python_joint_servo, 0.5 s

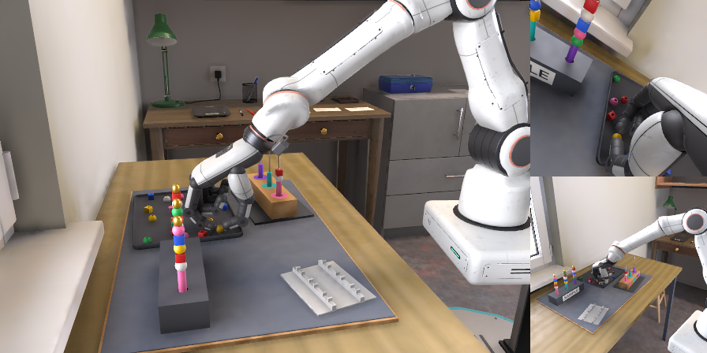R joints -13 20 104 -31 24 28, 702 142 17, 1 0 -100, 100 -1 1, 0, tips 24 49 155, 26 80 157, 9 62 105, -14 57 94, -30 56 84. Torso joints 329. Base. Camera 623 981 427, -2 -94 -33, -100 2 0
arm.servo_j([-0.235, 0.354, 1.819, -0.534, 0.415, 0.492])
arm.gripper.move(0.000)
arm.move_thumb(0.024, 0.049, 0.155)
arm.move_index(0.026, 0.080, 0.157)
arm.move_middle(0.009, 0.062, 0.105)
arm.move_ring(-0.014, 0.057, 0.094)
arm.move_little(-0.030, 0.056, 0.084)
torso.move(0.329)
base.move(0.000, 0.000, 0.000)

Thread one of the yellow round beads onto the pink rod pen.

arm.servo_j([-0.225, 0.292, 1.812, -0.451, 0.482, 0.352])
arm.move_thumb(0.026, 0.058, 0.152)
arm.move_index(0.027, 0.074, 0.154)
arm.move_middle(0.009, 0.061, 0.096)
arm.move_ring(-0.014, 0.057, 0.086)
arm.move_little(-0.029, 0.057, 0.078)
